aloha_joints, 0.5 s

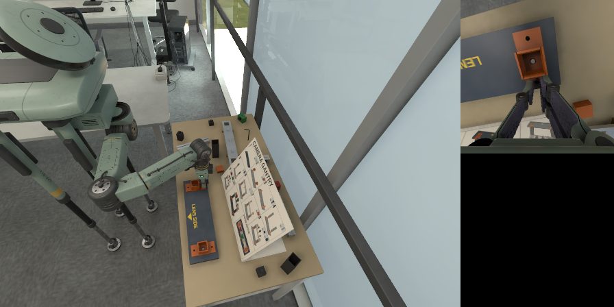R joints 92 94 -85 122 96 -92 39, 576 -206 39, 0 0 -100, 15 99 0, 11. Torso joints 620. Base. Camera 587 -794 939, 12 64 -76, 99 -14 4
[1.605, 1.647, -1.482, 2.137, 1.683, -1.603, 0.685, 0.09, 0.620, 0.000, 0.000, 0.000]

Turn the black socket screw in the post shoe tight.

[1.617, 1.683, -1.502, 2.136, 1.702, -1.567, 1.311, 0.00, 0.620, 0.000, 0.000, 0.000]
